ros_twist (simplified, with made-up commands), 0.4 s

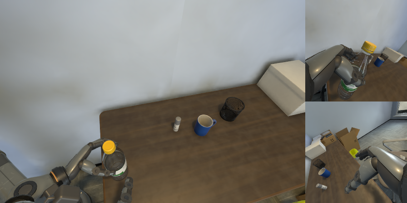R 516 -177 277, 63 46 -62, 49 -86 -15, 96, tips 17 -13 122, 29 106 124, 6 107 125, -18 107 121. L 467 5 146, 83 -29 -47, -38 -92 -11, 70, tips 17 -2 123, 27 -87 125, 6 -89 124, -16 -89 121. Camera 485 -224 663, 31 57 -76, 89 -45 3

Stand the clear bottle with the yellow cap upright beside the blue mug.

right_twist: {linear: {x: 0.000, y: 0.000, z: 0.000}, angular: {x: 0.00, y: 0.00, z: 0.00}}
right_gripper: {position: 0.096}
right_thumb: {thumb_x: 0.000, thumb_y: 0.000, thumb_z: 0.000}
right_index: {index_x: 0.000, index_y: 0.000, index_z: 0.000}
right_middle: {middle_x: 0.000, middle_y: 0.000, middle_z: 0.000}
right_ring: {ring_x: 0.000, ring_y: 0.000, ring_z: 0.000}
left_twist: {linear: {x: 0.000, y: 0.000, z: 0.000}, angular: {x: 0.00, y: 0.00, z: 0.00}}
left_gripper: {position: 0.062}
left_thumb: {thumb_x: 0.000, thumb_y: 0.000, thumb_z: 0.000}
left_index: {index_x: 0.001, index_y: 0.016, index_z: 0.000}
left_middle: {middle_x: 0.000, middle_y: 0.015, middle_z: 0.000}
left_ring: {ring_x: 0.001, ring_y: 0.015, ring_z: 0.000}
